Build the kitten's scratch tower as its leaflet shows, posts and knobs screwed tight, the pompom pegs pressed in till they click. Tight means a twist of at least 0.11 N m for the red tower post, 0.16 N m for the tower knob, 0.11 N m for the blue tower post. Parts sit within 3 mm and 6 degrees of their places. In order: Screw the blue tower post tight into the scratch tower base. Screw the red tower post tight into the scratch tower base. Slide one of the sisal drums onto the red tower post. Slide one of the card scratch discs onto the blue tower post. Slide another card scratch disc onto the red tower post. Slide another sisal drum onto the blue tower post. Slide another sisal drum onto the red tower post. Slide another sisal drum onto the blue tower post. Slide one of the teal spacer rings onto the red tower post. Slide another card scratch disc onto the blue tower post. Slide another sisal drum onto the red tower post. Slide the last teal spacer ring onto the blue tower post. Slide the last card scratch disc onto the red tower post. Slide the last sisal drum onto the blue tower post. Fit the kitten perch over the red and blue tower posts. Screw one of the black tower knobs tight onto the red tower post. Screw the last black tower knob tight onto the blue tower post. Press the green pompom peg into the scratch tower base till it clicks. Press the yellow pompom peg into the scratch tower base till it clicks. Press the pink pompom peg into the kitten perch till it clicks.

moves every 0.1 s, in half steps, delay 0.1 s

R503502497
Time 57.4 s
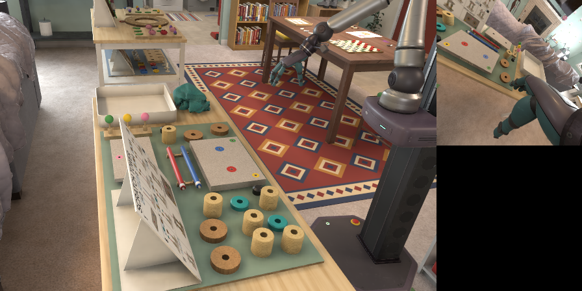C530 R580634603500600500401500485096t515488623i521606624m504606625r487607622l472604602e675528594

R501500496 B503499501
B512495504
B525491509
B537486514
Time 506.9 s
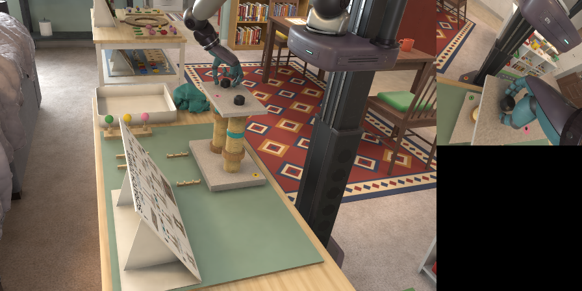C530 R514618552500600500600500505044t515517624i524576625m506576625r490540566l479539560e532503512

Rt500504500i500495500m500496500
Rt500504499i499499499m500501499r500500499l500500499
Rt501512497i499496498m500498498r500500497l500500497
Rt501518495i499492498m500494498l501500497
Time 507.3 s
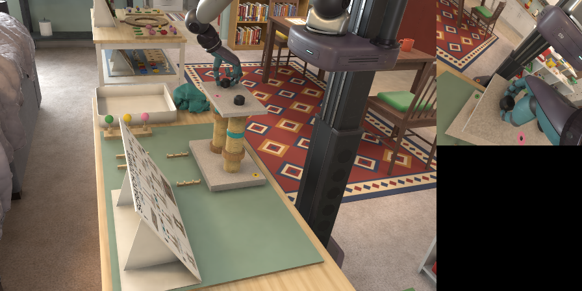C530 R514618552500600500596500527031t515524624i524570625m506570625r490540566l479539559e536502507

Ri499492498m500493498r500500497
Rt501517496i498490498m500491498r500500497l501501498
Rl500500498
Rr500500497l500500498
Ri499491498r500500497l500500498
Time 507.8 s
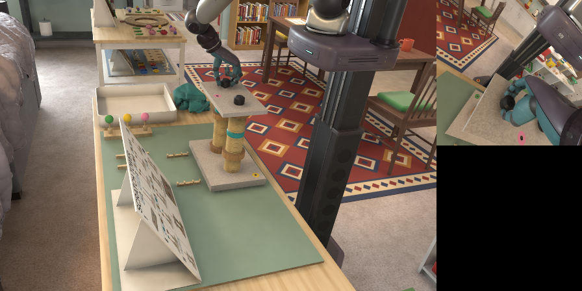C530 R514618552500600500596500527028t515525624i524569625m506569625r490540561l479540555e536502507

hold
Rr500501497l500501498
hold
hold
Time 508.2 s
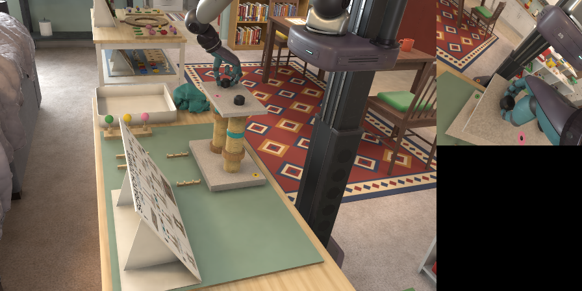C530 R514618552500600500596500527028t515525624i524568625m506569625r491540558l479540553e536502507

R501500502500546500500r499501499l500501499
R503500503500592500500
R503500505498628499500
R501500504498636499500t502518495r500502499l500501499
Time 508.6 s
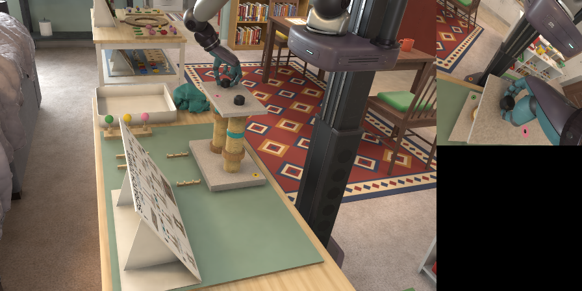C530 R514618552500600501600500495028t515525624i524568625m506569625r490541557l478541552e533503510

R501500502498640501500
R501500502499640502500
R501500502499640502500
R501500502500640500500
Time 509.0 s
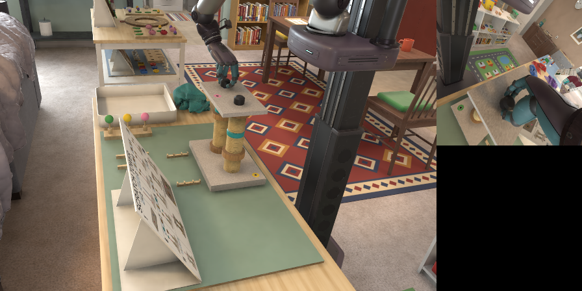C530 R514618552500600501565501424028t514525624i524568625m506569625r490543556l478542551e526502521

R502500501498640499500
R502498501499640502500e508470531
R501500502499638502500
R501500502499638502500
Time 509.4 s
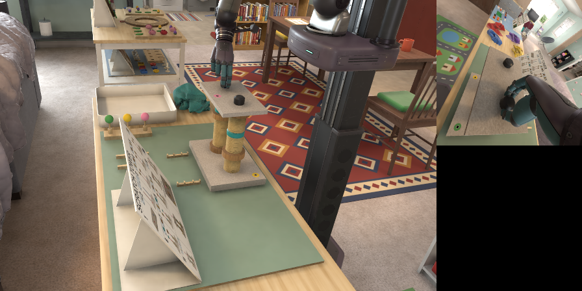C530 R514618552501600500487500401028t515525624i524568625m506569625r490543556l478542551e525497530

R501500502499638502500e527468491
R501500502502638501500
R501498502502636501500
R501498502502634501500e565478428
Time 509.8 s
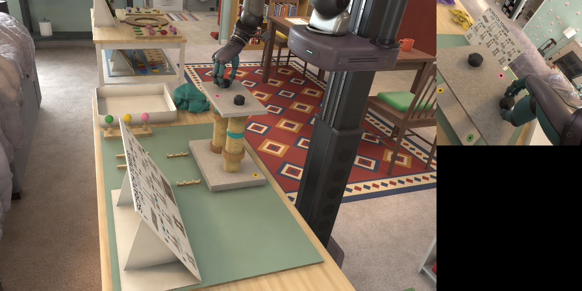C530 R514618552501600500418500442028t515525624i524568625m506568625r490543556l478542551e529491529

R499498504501634502500
R499500504501634502500
R500498506501636502500e614498383
R500500506502636501500
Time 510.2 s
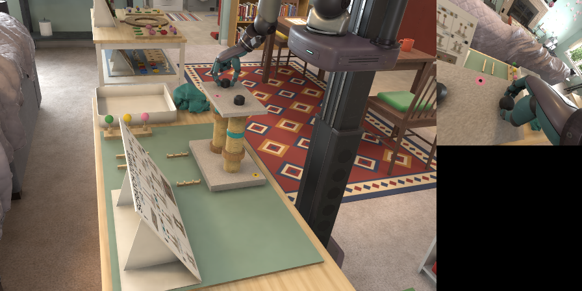C530 R514618552500600500402500518028t516525624i524568625m506568625r490543556l478542551e541487517

R501500504502634501500
R501500498500628500500m500496498e651610339
R497500495499626502500e630642355
R495498497499626502500
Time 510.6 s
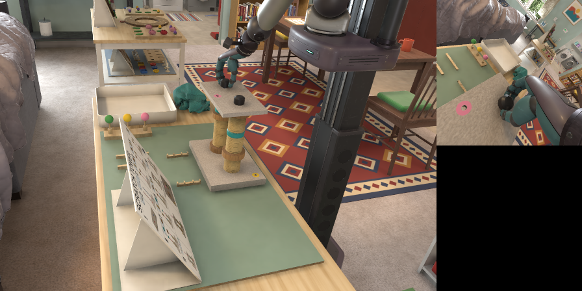C530 R515618553501600499443501582027t515525624i524568625m506566624r490543556l478542551e564494493

R494498498502630501500
R494498500502634501500
R493500502502636499500
R495500505502638499500t505518495
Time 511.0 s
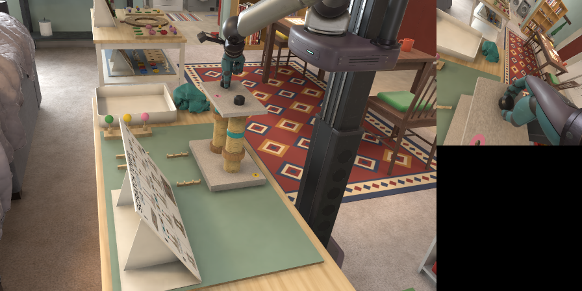C530 R514618552499600499518501598028t513525624i524569625m506567624r490543556l478542551e572516479

R495498505501638498500
R496498507501640498500
R496498507501618498500t506518495e395514551
R498498508501574498500e432512536
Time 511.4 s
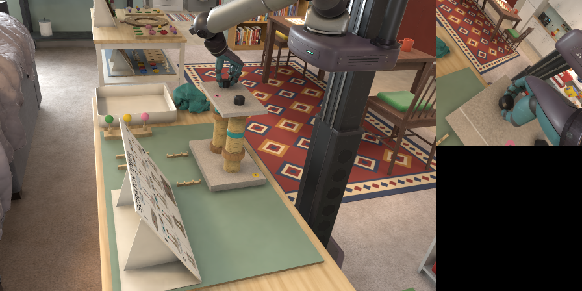C530 R514618551499600500584500554028t513526624i524569625m506567624r490543556l478542551e554524484

R498498508500532500500t504510498i499494499m500497500
Rt500501500i500499500m500499500
Rt500498500i500502500m500502500
Rt500496500i500504500m500504500
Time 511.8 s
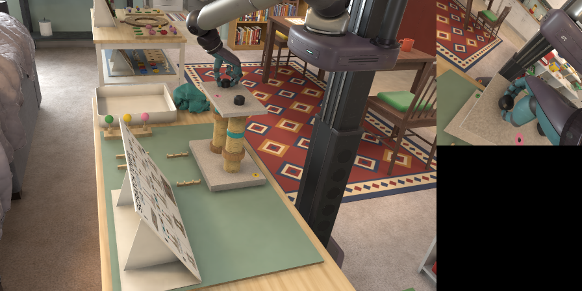C530 R514618551500600500594500533029t513524624i525570626m506567624r490543556l478542551e546525488

R498500508500478500500t501494500i500507500m500508500r500499502l500499501
R500500506500436500500t502494500m500508501r500498504l500499503
R501500502500394500500i499503500m500505501r500497505l500499504e589490455
R504498501500370500500t501499500r500499506l501498506
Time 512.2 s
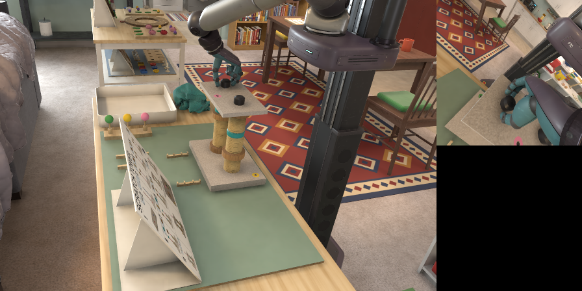C530 R514618552500600500586500551043t514518624i525576626m506576625r490541559l478541553e548524486

R502498501500360500500e619478457
R501498502500358500500r500500504l500500503
R499498502502358501500l500500502
R501498502502360501500r500500502
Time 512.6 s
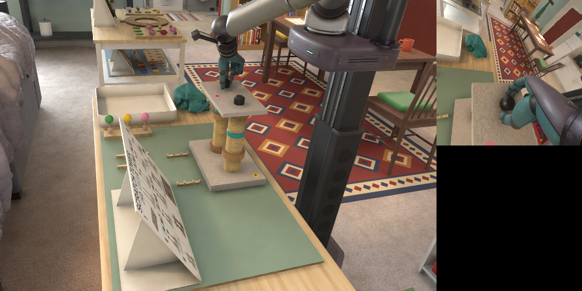C530 R514618552500600499522501598044t514518624i524576626m506577625r490540564l478540558e567520479

R501498504502362501500
R502498507502366501500r500500501
R502498507502368501500l501499501e387356636
R501496504501366502500
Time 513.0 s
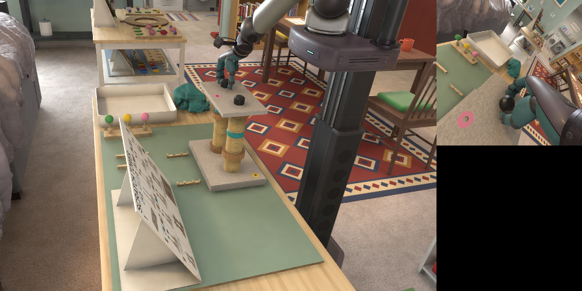C530 R514619553502600500445501583044t514518624i524576626m506577625r490540566l478540559e570502486

R499496498499362504500e357430654
R500496494495362503500
R503498490496364501500
R506500493494366498500e400510610
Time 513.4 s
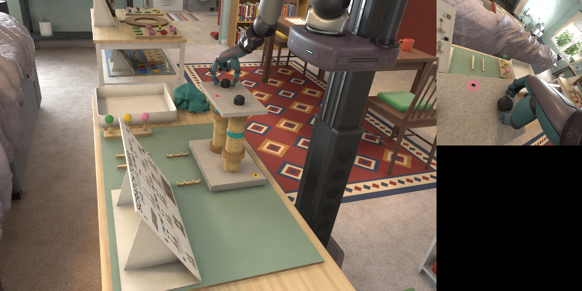C530 R513618553500600502402500519044t514518624i524576626m506577625r490540566l479539560e547487511

R507500498496366499500e417520596
R506500502496364499500
R505498503496360499500e446526562
R505498505496360499500
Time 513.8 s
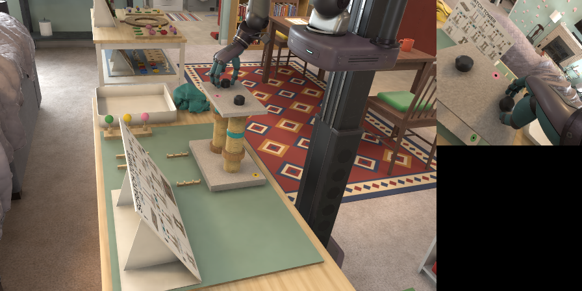C530 R513618552500600501418500443044t514518624i524576626m506577625r490540566l479539560e532489528

R505500505499360498500
R505500505499360498500e473536499
R503500505499358498500
R503500505501358498500
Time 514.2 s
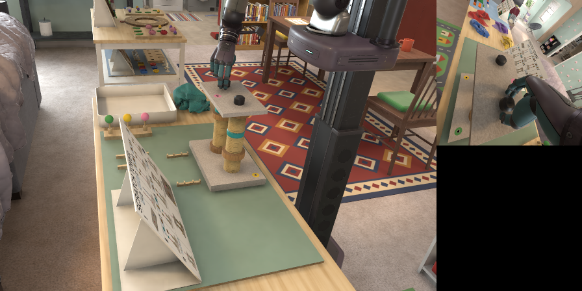C530 R514618552500600500486500401044t514518624i524576626m506577625r490540566l479539560e526494532

R501498504500360500500
R501498504500360500500
R501498504501360498500
R501500502501360498500
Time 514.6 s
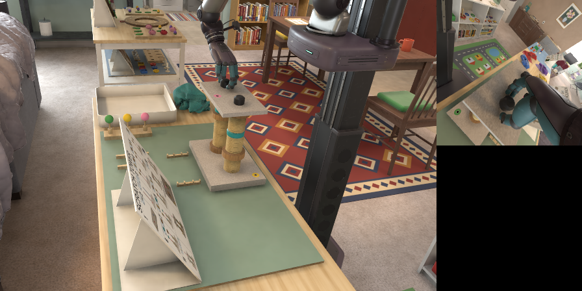C530 R514618552499600500564501423044t514518624i524576626m506577625r490540566l479539560e525499526

R501500502501360498500
R501500502501360498500
R499500502500366500500
R500498500500404500500
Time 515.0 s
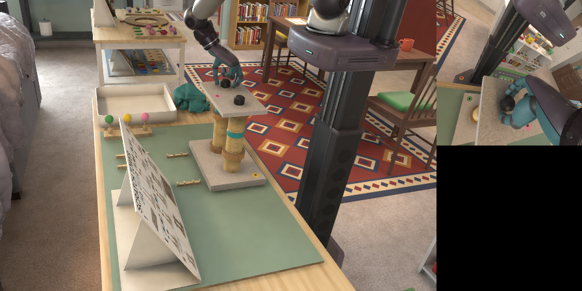C530 R514618552500600500600500495044t514518624i524576626m506577625r490540566l479539560e530501515

hold
hold
R499500504t501506500i500493500m500494500
R499500504502500501500t501512500i500488500m500488500
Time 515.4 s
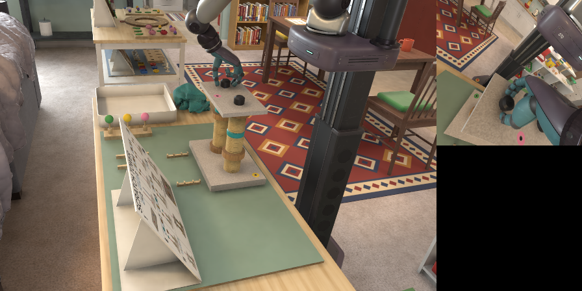C530 R514618552500600499596500526044t514518624i524576626m506577625r490540566l479539560e536501509

Rt500502500i500498500m500499500
Rt500507499i500497499m500497499r500500499l500501499
Rt501513497i499494498m500495498r500500497l500500497
Rt501519495i499490497m500490497
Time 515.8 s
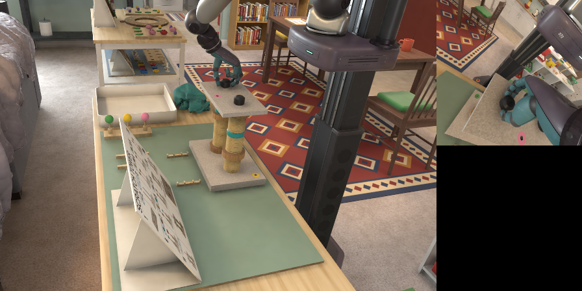C530 R514618552500600500596500526031t515524624i524570625m506571625r490540566l479539559e536501509

Rr500500497l501500497
Ri499491498r500500497l501501497
Rr500500497
Rr500500497l500500498
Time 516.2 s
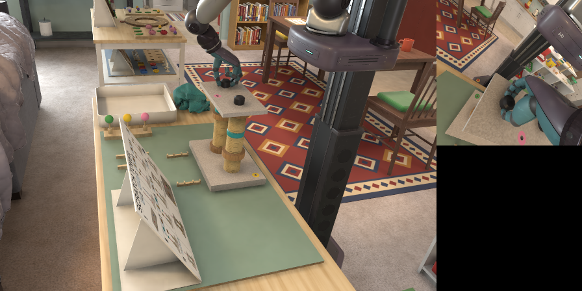C530 R514618552500600500596500526028t515526624i524569625m506569625r490540562l479540555e536501509

Rr500500497l500500498
hold
hold
R503500503500546500500r500501498l500501498
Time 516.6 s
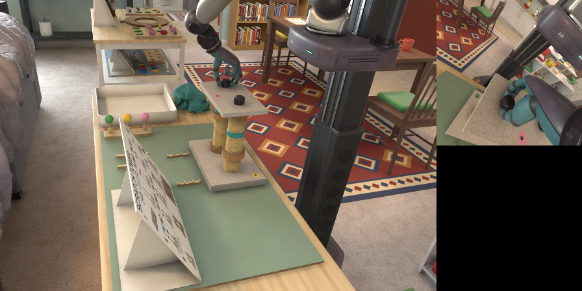C530 R514618552500600500596500526028t515526624i524569625m506569625r491540559l479540553e536501509

R503500503500592500500
R503500505500628500500
R503500505498638499500t502518496r499501499l500501499
R503500503498640501500
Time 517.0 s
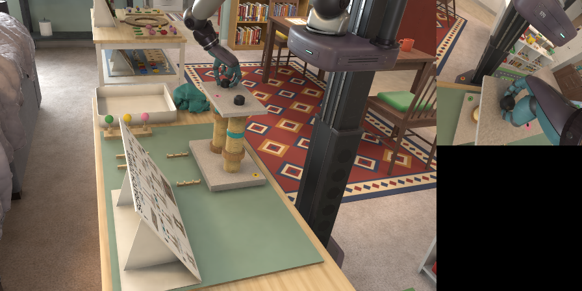C530 R514618552500600501597500476028t514526624i524568625m506569625r491541557l479541551e530502514

R503498503498640501500
R504500501498640501500t504518495r500502499
R502500501498640499500e489480551
R502500501498642499500
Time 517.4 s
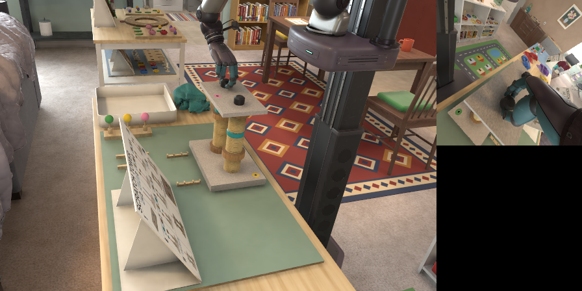C530 R514618552500600500548500412028t513526624i524568625m506569625r490542556l478542551e525499526

R502500501500642500500
R504500501500642500500
R504500501500640500500e523466508
R502500501499640502500
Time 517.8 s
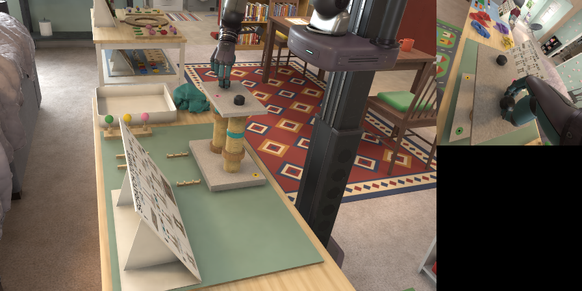C530 R514618552501600500467500406028t514526624i524568625m506569625r490543556l478542551e526494532

R502500501501638502500e535474468
R504500501502638501500t504518495
R504500501502636501500e559480425
R501500502502634501500
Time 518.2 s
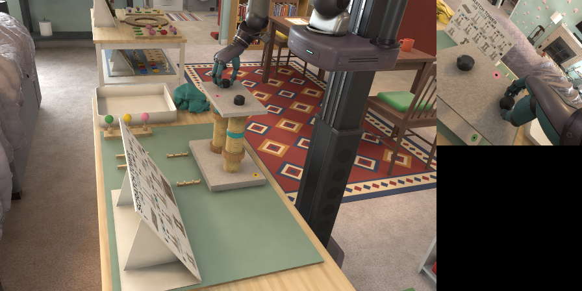C530 R514618552500600500409500459028t515525624i524568625m506569625r490543556l478542551e531489529

R501498502501634502500e595488393
R501498502501634502500
R503500503501634502500
R503500503500630500500
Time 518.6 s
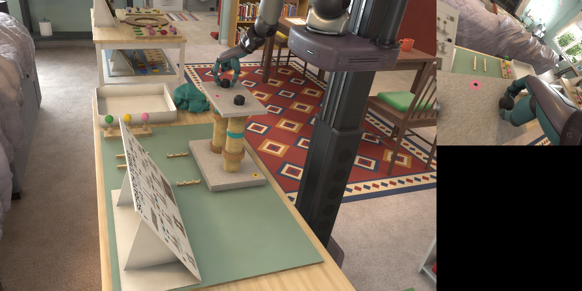C530 R514618552500600501407500536028t517525624i524568625m506568625r490543556l478542551e545487513

R502502499498624499500e658614327
R499500496498622501500t498519495m500496499e644650342
R499500496499624502500
R498500499502630501500
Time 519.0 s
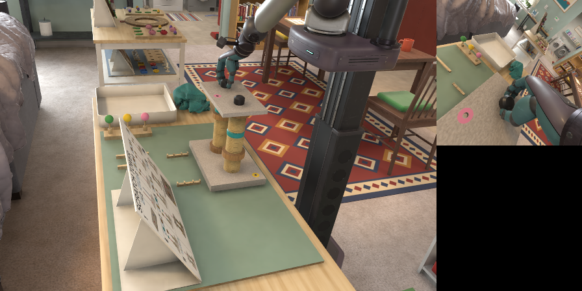C530 R514619552500600499456501590028t516525624i524568625m506568624r490543556l478542551e568500488

R498500501502634499500
R499500502502638499500
R499500502501640498500
R501500504501640498500t504518495m500493498
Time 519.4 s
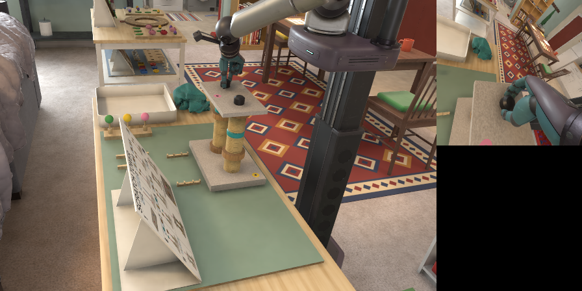C530 R514619552499600500533500594028t514526624i524568625m506569625r490543556l478542551e570522478

R501500504499640498500e378526546
R501500504499626498500
R501500504499584498500
R501500504500542500500t502512497i499494499m500496499
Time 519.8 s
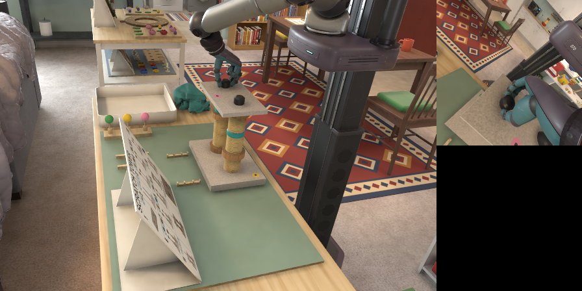C530 R514619552500600500590500543028t514526624i524568625m506569625r490543556l478542551e551527484

Rt501503500i500499500m500499500
Rt500498500i500502500m500501500
R501500502498500499500t500496500i500504500m500504500
R501500502498486499500t501494500i500507500m500507500r500499501l500500501
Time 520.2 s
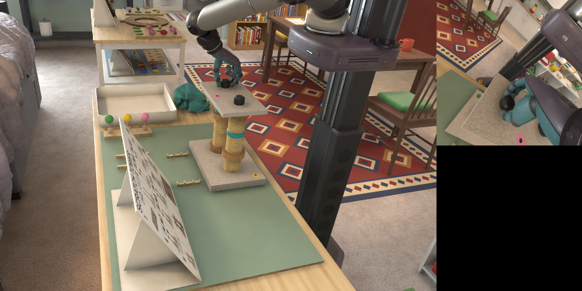C530 R514618552500600501594500533031t514523624i524570625m506570625r490543556l478542551e546527487

R501500502498444499500t501493500i500506500m500507500r500498504l500499504
R502500501500402500500t501496500i499504500m500504500l501497504
R504498501500372500500r500499506l500499504e613488447
R502498501502362501500
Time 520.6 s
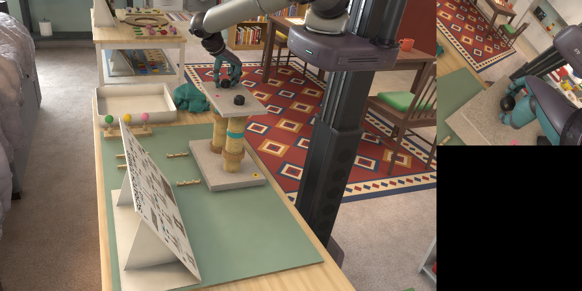C530 R514619552500600499577501564044t515517624i524576625m506577625r490541559l479540554e552526484

R502498501502360501500l500500502
R501498502502360501500r500500502
R501498502502362501500r500500502l500500502
R503498503502366501500r500500502l500500502
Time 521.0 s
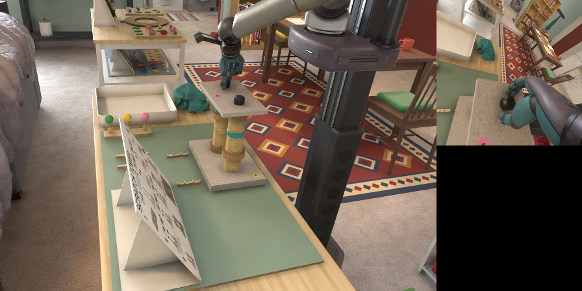C530 R514619552500600499506501600044t515517624i523576625m506577625r490541563l478539557e571521478

R505498503502372501500r500500502
R505498505502378501500l501500501
R502496507501378502500r500499501l501500501e362362660
R499496504499376502500
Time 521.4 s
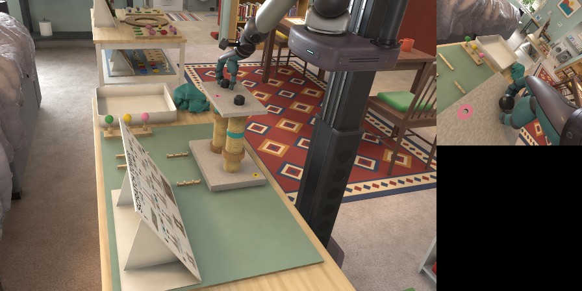C530 R515619553502600501436501577044t515517624i523576625m506577625r490541566l478540559e567499489

R499496496498374501500
R500498492496372501500e382480632
R504498493494372500500e396502617
R507500498494372500500
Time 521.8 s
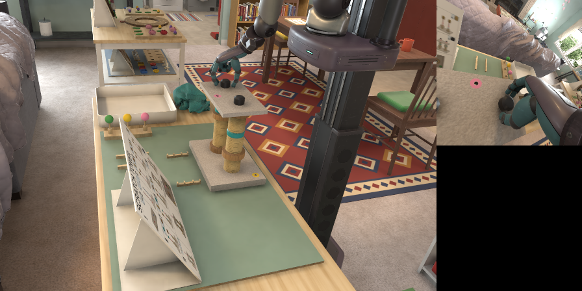C530 R513619552500600502401500513044t515517624i523576625m506577625r490540566l479540559e544486514

R506500500496372499500
R505500503496368499500
R505498505498364499500e453520560
R505498505498362499500
